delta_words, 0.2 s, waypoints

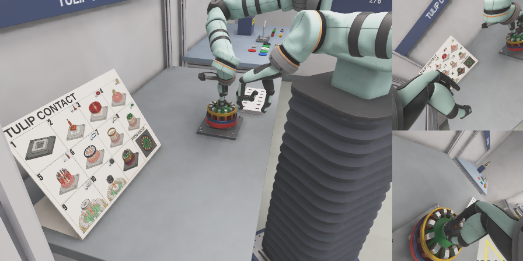R 102 452 975, 0 100 0, 20 0 98, 14, tips 12 21 104, 13 58 105, 5 36 57. L 132 290 596, 0 100 0, 95 0 -32, 25, tips 13 -13 104, 13 -66 106, 5 -36 62. Base. Camera 563, 0 51 86, 100 -1 0

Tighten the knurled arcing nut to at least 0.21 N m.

R cw 28 close 13t502508498i501490498m500500499 L away 1 tipnear 1 open 1t500499500i500501500m500500500 B500500500
